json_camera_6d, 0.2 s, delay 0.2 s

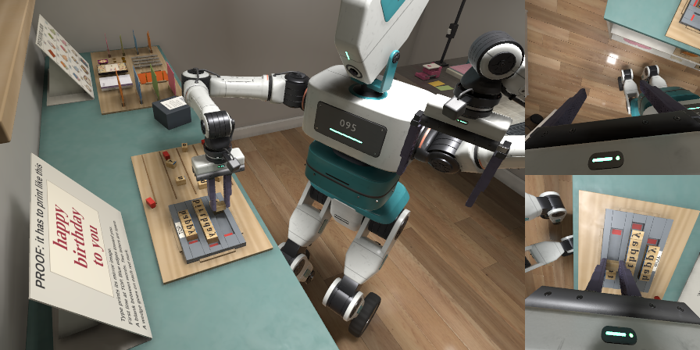R -120 81 1002, -4 78 63, -92 22 -34, 29. L 346 16 708, -5 77 63, -76 -43 48, 128. Base. Camera 779, 5 -77 -63
{"right": {"position": [-0.120, 0.081, 1.002], "rotation": [0.399, 0.592, -0.700, -0.916, 0.221, -0.335], "gripper": 0.029}, "left": {"position": [0.346, 0.016, 0.708], "rotation": [-0.643, 0.460, -0.613, -0.765, -0.434, 0.476], "gripper": 0.128}, "base": [0.000, 0.000, 0.000]}

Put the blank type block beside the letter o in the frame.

{"right": {"position": [-0.121, 0.086, 1.006], "rotation": [0.398, 0.595, -0.698, -0.916, 0.220, -0.336], "gripper": 0.001}, "left": {"position": [0.346, 0.016, 0.708], "rotation": [-0.643, 0.460, -0.612, -0.765, -0.434, 0.476], "gripper": 0.128}, "base": [0.000, 0.000, 0.000]}
